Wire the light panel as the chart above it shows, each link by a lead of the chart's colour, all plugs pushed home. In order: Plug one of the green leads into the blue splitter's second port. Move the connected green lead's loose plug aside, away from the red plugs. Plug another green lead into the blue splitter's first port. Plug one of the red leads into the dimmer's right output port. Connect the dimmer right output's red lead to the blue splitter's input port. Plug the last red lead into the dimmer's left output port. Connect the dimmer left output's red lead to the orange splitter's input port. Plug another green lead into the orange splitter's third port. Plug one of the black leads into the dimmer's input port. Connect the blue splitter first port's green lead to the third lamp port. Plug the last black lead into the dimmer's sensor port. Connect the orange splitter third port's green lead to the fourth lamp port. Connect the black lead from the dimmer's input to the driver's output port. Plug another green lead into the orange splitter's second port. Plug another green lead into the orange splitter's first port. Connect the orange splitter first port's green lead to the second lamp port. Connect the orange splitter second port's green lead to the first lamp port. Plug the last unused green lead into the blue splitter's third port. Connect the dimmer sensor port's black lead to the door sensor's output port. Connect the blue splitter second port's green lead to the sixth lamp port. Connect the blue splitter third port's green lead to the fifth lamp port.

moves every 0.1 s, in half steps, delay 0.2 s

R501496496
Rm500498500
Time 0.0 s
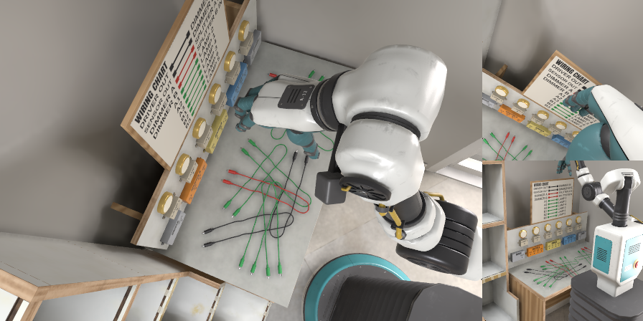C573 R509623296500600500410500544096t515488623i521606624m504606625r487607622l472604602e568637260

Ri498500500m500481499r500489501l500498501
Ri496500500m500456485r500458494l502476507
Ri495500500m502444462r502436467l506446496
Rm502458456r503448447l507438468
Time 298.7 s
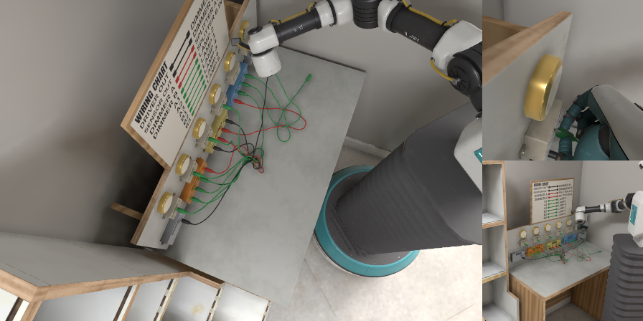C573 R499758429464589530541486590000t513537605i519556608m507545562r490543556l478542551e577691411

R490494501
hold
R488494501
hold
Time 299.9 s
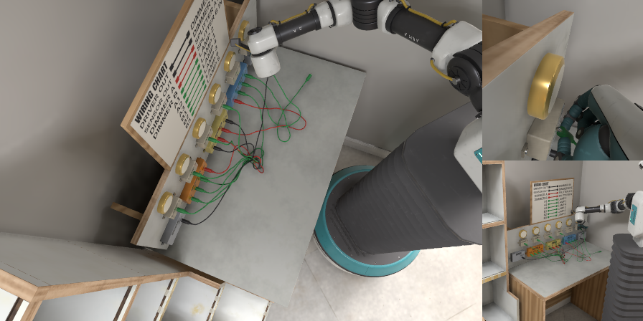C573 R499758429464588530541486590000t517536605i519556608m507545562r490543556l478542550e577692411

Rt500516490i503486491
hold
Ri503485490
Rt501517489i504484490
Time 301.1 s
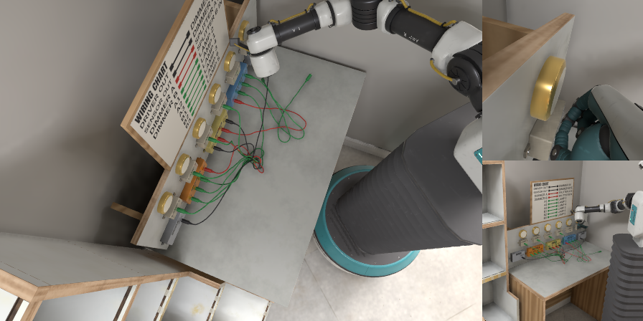C573 R498757429464588530541486590000t520541605i520550606m507545562r490543556l478542550e577691411

Ri504483487
Rt501517488i504485489m500501499r500501499
R504498496t500513490i503489491m500500501r500500501l500500501
R511498493t499504496i501498497m500497504r500498504l501499503
R525496488t497487500i498515501m500498510r500498506l501498507
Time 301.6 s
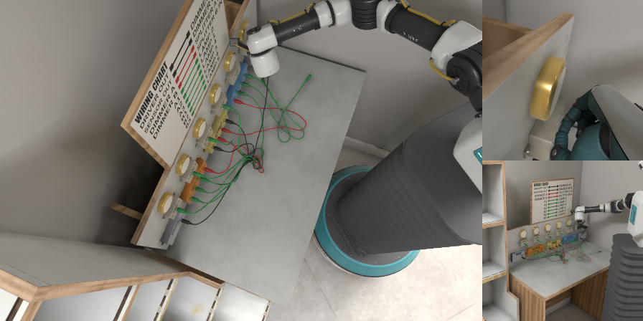C573 R498757429464588530541486590000t520541605i520550606m507545562r490543556l478542550e577691411

R537492482t497484501i498518502m500499510r500498506l501498505
R548494473500502498500t498486502
R557500462497504494500t500494501i499506501m499501504l500500502
R567512445493506489500t500500501r500500502
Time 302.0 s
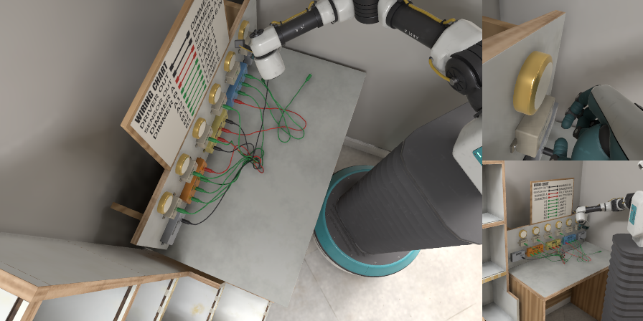C573 R504757426464588530541486590012t517527606i518566608m507543573r490541562l478540556e578686414

R574522431489506487500t500501500i500499500r500500502
R579532420485506485500t500501500r500500502l500500501
R580538414482508484500t500501500i500498500r500500502
R578544412480508484500l501500501
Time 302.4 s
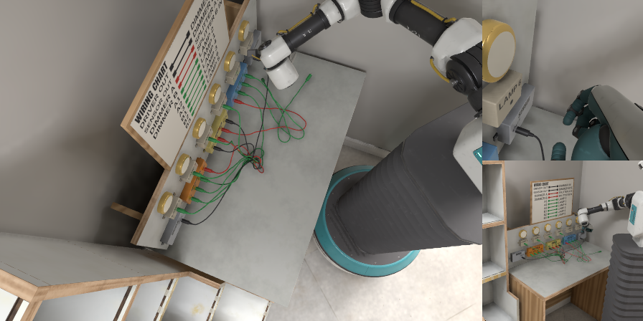C573 R517761415472592526544488589013t517527606i518567608m506544574r490541565l478540558e580685415

R576548410478506484500t500501500i500499500
R565550421479506486500
R552546435481506490500l500499501
R534540455487504493500
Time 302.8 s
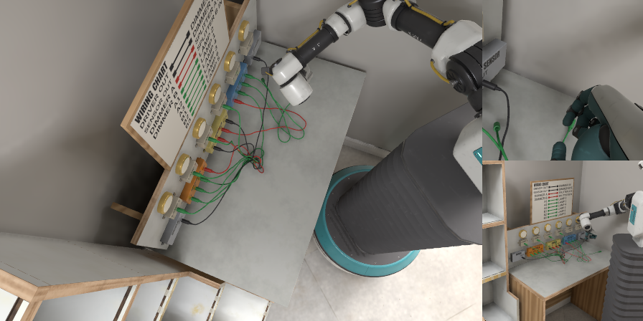C573 R532770399482597515547495588012t518528606i518566608m506544574r490541566l479540559e585695413

R521534470492502497500
R511522485
hold
hold
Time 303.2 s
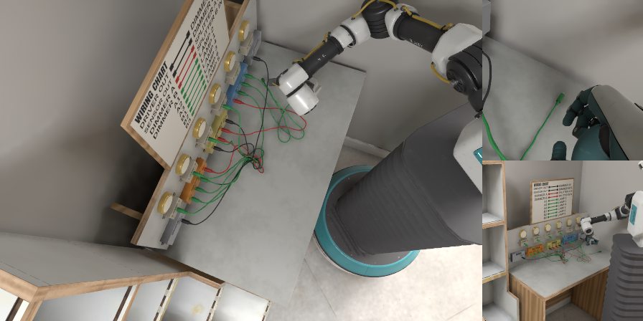C573 R537777392485599508548500587011t517528606i518566608m506544574r490541566l479539560e589703410

hold
R476500498494506503500t500501500
R450504499490510505500t500504499i500497498m500500498r500500499l500500499
R426512499487514509500t500501499i500499499m501500500r500499500
